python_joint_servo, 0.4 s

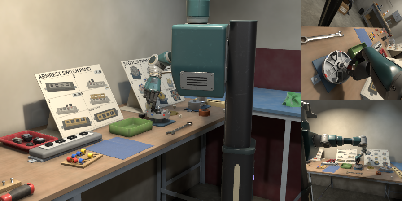R joints 56 91 -82 72 134 -83 -132, 329 -529 82, 11 3 -99, -16 99 1, 3, tips 15 33 124, 16 58 125, 7 45 64, -10 41 58, -22 41 52. Torso joints 731. Base. Camera -148 1330 515, 25 -95 -21, -97 -26 0
arm.servo_j([0.982, 1.596, -1.434, 1.258, 2.346, -1.454, -2.311])
arm.gripper.move(0.003)
arm.move_thumb(0.015, 0.033, 0.124)
arm.move_index(0.016, 0.058, 0.125)
arm.move_middle(0.007, 0.045, 0.064)
arm.move_ring(-0.010, 0.041, 0.058)
arm.move_little(-0.022, 0.041, 0.052)
torso.move(0.731)
base.move(0.000, 0.000, 0.000)

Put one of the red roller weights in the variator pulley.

arm.servo_j([0.980, 1.593, -1.435, 1.256, 2.344, -1.450, -2.312])
arm.gripper.move(0.000)
arm.move_thumb(0.016, 0.040, 0.123)
arm.move_index(0.017, 0.051, 0.123)
arm.move_ring(-0.010, 0.041, 0.059)
arm.move_little(-0.021, 0.040, 0.053)
